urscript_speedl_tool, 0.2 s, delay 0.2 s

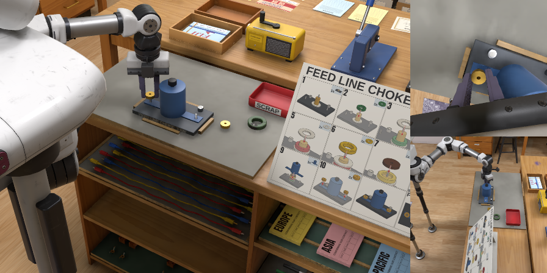R -139 866 1288, 0 100 1, 100 0 3, 26. Base. Camera 929, 1 62 78, 100 -2 0

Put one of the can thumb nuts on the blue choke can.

speedl(in_tool([0.001, 0.000, 0.006, 0.00, 0.00, 0.00]), a=5)
rq_move(227)
set_base([0.000, 0.000, 0.00])
